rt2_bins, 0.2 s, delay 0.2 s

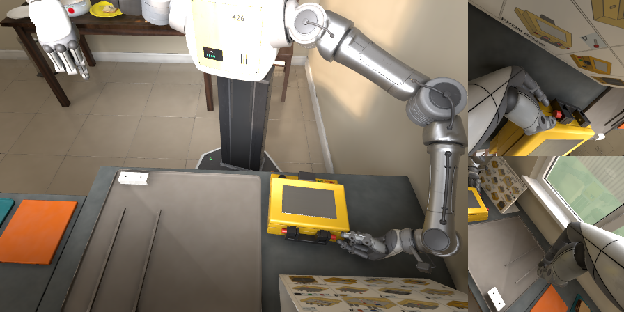R 485 -223 465, -1 -1 -100, 77 64 -1, 0, tips 17 41 133, 20 54 135, 6 48 74, -11 45 66. L 498 475 60, -6 -100 -2, -6 -2 100, 12, tips 15 -31 135, 16 -70 135, 7 -48 84, -11 -44 73. Base. Camera 908 275 836, -61 -20 -77, -30 95 0

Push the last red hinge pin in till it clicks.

0 128 128 128 128 128 128 254 128 128 128 128 128 128 128 128 128 128 128 128 128 128 128 128 128 128 240 129 124 128 128 130 128 128 128 127 128 128 128 128 128 128
